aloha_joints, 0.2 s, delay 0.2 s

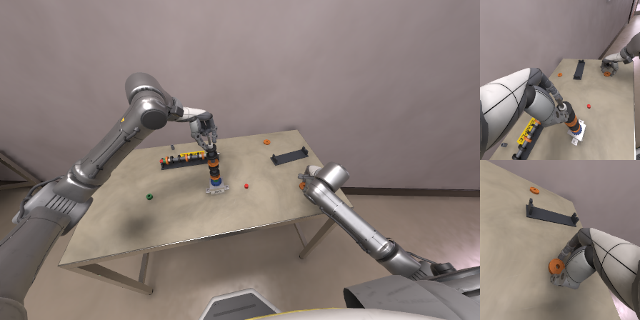R joints 0 40 -17 122 10 -81 60, 524 -385 777, 4 8 -100, 90 -44 0, 22, tips 14 24 135, 16 77 136, 7 47 80, -11 44 71. L joints 54 32 -34 118 65 -86 37, 586 2 1033, -19 -20 -96, -72 69 0, 14, tips 15 -30 135, 16 -72 136, 7 -47 80, -11 -43 71. Torso joints 703. Base. Camera 134 -16 1403, 68 -13 -72, -19 -98 0
[0.943, 0.561, -0.586, 2.058, 1.137, -1.505, 0.643, 0.13, 0.015, -0.030, 0.135, 0.016, -0.072, 0.136, 0.007, -0.047, 0.080, -0.011, -0.043, 0.071, 0.003, 0.694, -0.299, 2.127, 0.171, -1.414, 1.045, 0.21, 0.014, 0.024, 0.135, 0.016, 0.077, 0.136, 0.007, 0.047, 0.080, -0.011, 0.044, 0.071, 0.703, 0.000, 0.000, 0.000]

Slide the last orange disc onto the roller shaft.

[0.955, 0.582, -0.561, 2.024, 1.174, -1.503, 0.604, 0.13, 0.015, -0.029, 0.135, 0.016, -0.072, 0.136, 0.007, -0.047, 0.081, -0.011, -0.043, 0.071, 0.006, 0.697, -0.295, 2.134, 0.179, -1.424, 1.044, 0.05, 0.015, 0.037, 0.132, 0.018, 0.064, 0.133, 0.007, 0.048, 0.075, -0.011, 0.044, 0.066, 0.703, 0.000, 0.000, 0.000]
